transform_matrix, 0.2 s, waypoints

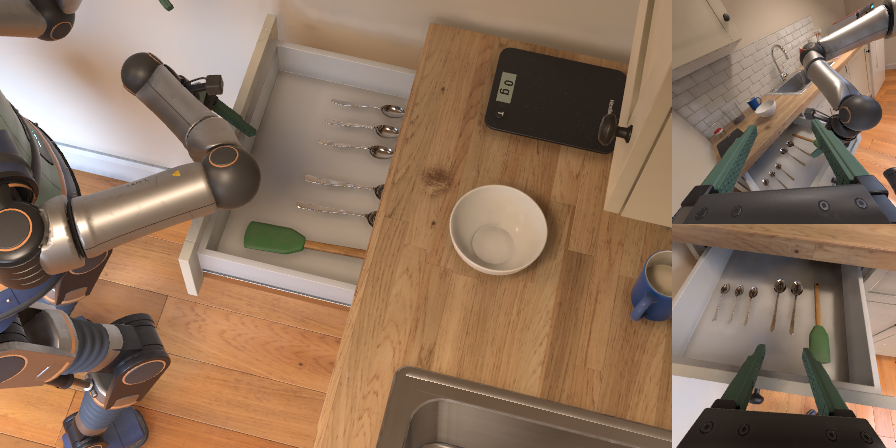R 441 -102 137, 49 -41 -77, -65 -76 -2, 54. L 449 57 384, 14 -97 -21, -93 -5 -37, 80. Camera 82 -1012 1740, 23 39 -89, 86 -50 0
right matrix: 0.573 -0.655 0.493 0.441 -0.515 -0.755 -0.405 -0.102 0.638 -0.022 -0.770 0.137; gripper: 0.054
left matrix: -0.343 -0.929 0.137 0.449 -0.244 -0.052 -0.968 0.057 0.907 -0.366 -0.208 0.384; gripper: 0.080

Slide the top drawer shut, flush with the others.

right matrix: 0.578 -0.648 0.496 0.418 -0.519 -0.761 -0.390 -0.055 0.630 -0.032 -0.776 0.143
left matrix: -0.343 -0.929 0.136 0.449 -0.243 -0.052 -0.969 0.057 0.907 -0.366 -0.208 0.384
